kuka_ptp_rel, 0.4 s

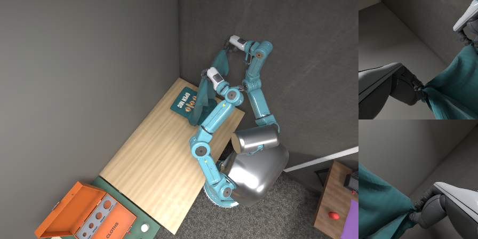R joints 119 25 -16 77 30 -108 9, 572 -317 627, 56 -1 -83, 83 -1 56, 0, tips 15 28 123, 21 43 123, 4 44 124. L joints 144 -2 -63 68 51 -89 56, 520 -75 647, 66 -13 -74, -73 13 -67, 0, tips 16 -35 124, 22 -50 126, 4 -46 125. Torso joints 224. Base. Camera 196 435 1385, 30 -29 -91, -72 -69 -2

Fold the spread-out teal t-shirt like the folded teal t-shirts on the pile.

; hold
